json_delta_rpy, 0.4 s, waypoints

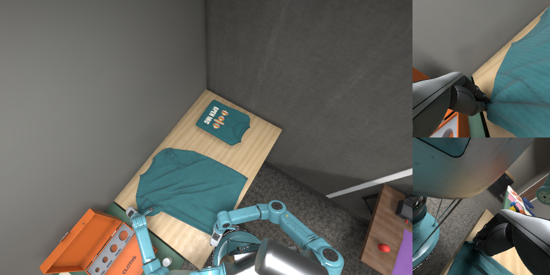R 205 191 37, 0 0 -100, -77 64 0, 0, tips 14 39 124, 22 46 124, 4 46 124. L 415 655 42, 0 0 -100, -61 -79 0, 0, tips 11 -44 124, 23 -51 126, 4 -48 125. Base. Camera 246 220 1385, 42 -4 -91, -14 -99 -2

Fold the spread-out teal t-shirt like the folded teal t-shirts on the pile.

{"right": {"position": {"x": -16.0, "y": 6.8, "z": 0.0}, "rotation": {"roll": 0.0, "pitch": 0.0, "yaw": 2.7}, "thumb": {"thumb_x": 7.0, "thumb_y": 39.7, "thumb_z": -23.1}, "index": {"index_x": -5.0, "index_y": -25.4, "index_z": -15.4}, "middle": {"middle_x": 1.2, "middle_y": -12.1, "middle_z": -7.6}}, "left": {"position": {"x": -4.3, "y": 9.7, "z": -2.8}, "thumb": {"thumb_x": 9.6, "thumb_y": -38.9, "thumb_z": -24.3}, "index": {"index_x": -5.2, "index_y": 29.7, "index_z": -16.9}, "middle": {"middle_x": 1.1, "middle_y": 12.1, "middle_z": -7.0}}, "base": {"forward": 0.0, "left": 0.1, "turn_left": 0.0}}
